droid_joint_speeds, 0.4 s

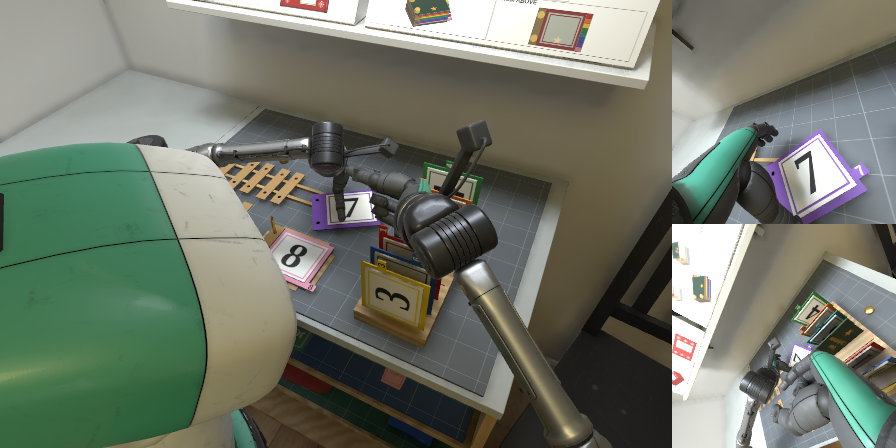R joints 85 29 -55 120 -108 58 -46, 438 144 277, -21 97 -9, 79 12 -60, 11, tips 15 29 124, 15 66 126, 6 44 74, -10 40 66, -21 39 60. L joints 78 65 -60 116 46 -107 96, 525 332 59, 0 0 -100, -55 -84 0, 96, tips 15 28 114, 21 -122 114, 4 -120 117, -13 -120 114, -28 -115 94. Torso joints 160. Base. Camera 142 -237 667, 38 59 -71, 81 -59 -6

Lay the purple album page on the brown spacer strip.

[0.00, 0.00, 0.00, 0.00, 0.00, 0.00, 0.00, 0.88, 0.000, 0.000, 0.000, 0.000, 0.000, 0.000, 0.000, 0.000, 0.000, 0.000, 0.000, 0.000, 0.000, 0.000, 0.000, -0.09, 0.00, -0.04, -0.01, -0.07, 0.09, 0.05, 0.00, 0.000, 0.009, -0.006, 0.000, 0.003, 0.002, 0.000, 0.001, 0.000, 0.000, 0.007, 0.004, 0.001, 0.003, 0.004, 0.000, 0.000, 0.000, 0.000]
